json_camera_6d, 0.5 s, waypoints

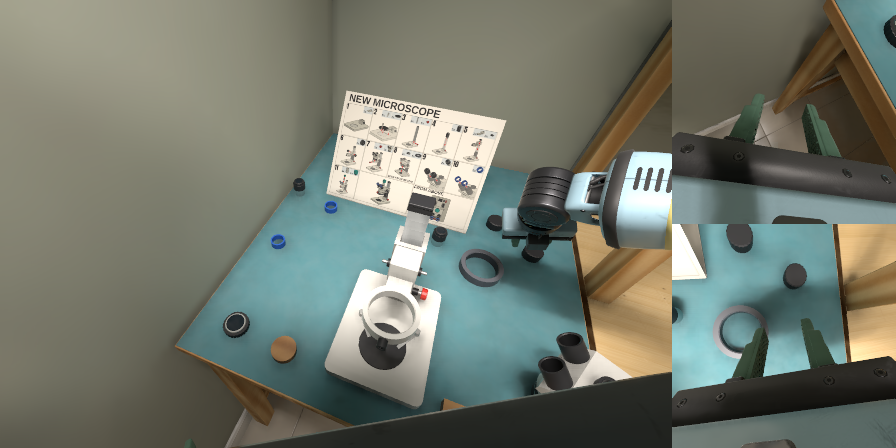R 407 37 656, 38 38 84, 91 1 -42, 40. L -268 389 513, -32 3 95, 85 -44 30, 46. Base. Head -8 47. Camera 648, 0 -68 -73
{"right": {"position": [0.407, 0.037, 0.656], "rotation": [0.169, -0.926, 0.339, 0.908, 0.013, -0.419], "gripper": 0.040}, "left": {"position": [-0.268, 0.389, 0.513], "rotation": [-0.426, -0.898, -0.111, 0.848, -0.439, 0.297], "gripper": 0.046}, "base": [0.000, 0.000, 0.000], "head": [-0.146, 0.820]}

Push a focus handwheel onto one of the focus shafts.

{"right": {"position": [0.474, 0.057, 0.740], "rotation": [0.537, -0.840, -0.083, 0.683, 0.490, -0.542], "gripper": 0.040}, "left": {"position": [-0.268, 0.388, 0.513], "rotation": [-0.425, -0.898, -0.111, 0.848, -0.439, 0.297], "gripper": 0.046}, "base": [0.000, 0.000, 0.000], "head": [-0.149, 0.820]}
